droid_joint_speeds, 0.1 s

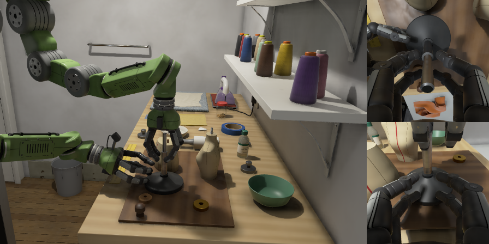R joints -46 -57 69 62 83 62 -9, 464 -86 957, 94 -16 -29, -17 -99 0, 25, tips 18 -21 146, 18 21 147, -18 21 147, -18 -21 147. L joints -36 21 47 41 53 -139 -109, 511 -112 1022, 0 0 -100, 95 -31 0, 24, tips 19 20 147, 18 -20 147, -18 -13 145, -18 14 145. Torso joints 812. Base. Camera 460 -918 1410, 13 94 -33, 99 -12 4

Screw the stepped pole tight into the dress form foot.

[0.00, 0.00, 0.00, 0.00, 0.00, 0.00, 0.00, 0.80, 0.000, 0.000, 0.000, 0.000, 0.000, 0.000, 0.000, 0.000, 0.000, 0.000, 0.000, 0.000, 0.08, 0.10, 0.22, -0.51, -0.19, 0.29, 1.91, 0.79, 0.000, 0.000, 0.000, 0.000, 0.000, 0.000, 0.000, 0.000, 0.000, 0.000, 0.000, 0.000, 0.000, 0.000, 0.000, 0.00]
